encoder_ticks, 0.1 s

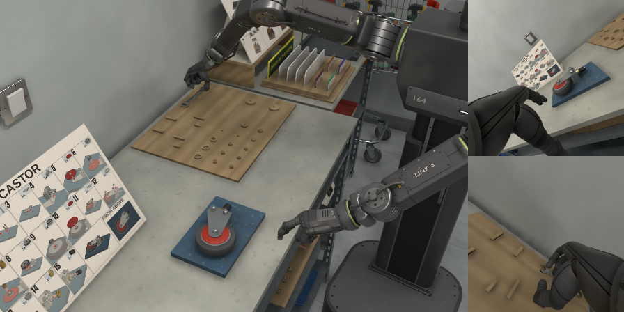R joints 126 49 111 89 -70 -28 -76, 177 -751 107, 9 5 -100, 8 -100 -4, 13, tips 14 21 90, 14 58 91, 5 37 62, -8 34 56, -18 33 51. L joints 103 -6 -142 68 60 9 63, 590 -148 117, 13 -26 -96, -43 85 -29, 81, tips 13 10 103, 20 -86 105, 5 -90 106, -8 -34 55, -18 -33 50. Torso joints 771. Base. Camera 1311 148 938, -66 -44 -61, -55 83 0
3477,2601,3316,3065,1250,1728,1183,13,14,21,90,14,58,91,5,37,62,-8,34,56,-18,33,51,3223,1984,437,2823,2736,2152,2768,81,13,10,103,20,-86,105,5,-90,106,-8,-34,55,-18,-33,50,771,0,0,2048

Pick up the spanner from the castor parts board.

3443,2714,3335,2933,1215,1758,1187,14,15,20,90,14,58,91,5,37,63,-9,33,56,-18,33,51,3226,1983,436,2825,2736,2152,2770,80,13,10,103,20,-89,104,5,-90,106,-8,-34,55,-18,-33,50,770,0,0,2048
